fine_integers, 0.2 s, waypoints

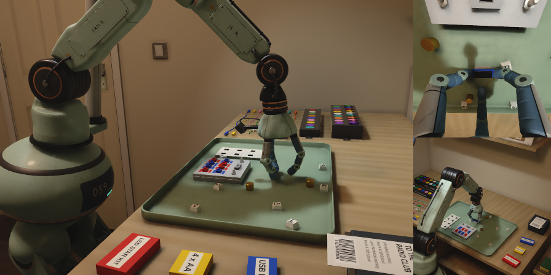R 543 72 28, 9 0 -100, 46 89 5, 39, tips 0 -28 147, 25 16 147, -22 12 145. Base. Camera 644 -768 352, -32 91 -27, 95 32 -4
54282,7227,2821,7297,29624,417,3870,0,-2761,14685,2451,1562,14681,-2217,1236,14537,0,0,0

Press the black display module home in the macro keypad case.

54282,7227,2621,7309,29624,418,2338,0,-2170,14455,1951,1062,14581,-2232,1232,14532,23,-56,1
